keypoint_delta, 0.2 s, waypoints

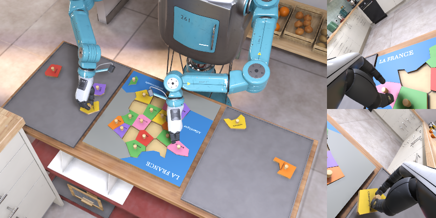R -280 1198 870, 5 100 5, -41 7 -91, 3, tips 15 33 124, 16 56 126, 6 44 63. L 48 1203 734, 0 100 -1, -15 1 99, 15, tips 15 -26 125, 15 -68 126, 6 -43 72. Base. Camera 1281, 1 81 58, 100 -1 0

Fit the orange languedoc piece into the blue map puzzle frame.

R553500467498500500511500505t501508498i501492498m500500500 L564500484500500506505500498t500500500i500500500m500500501
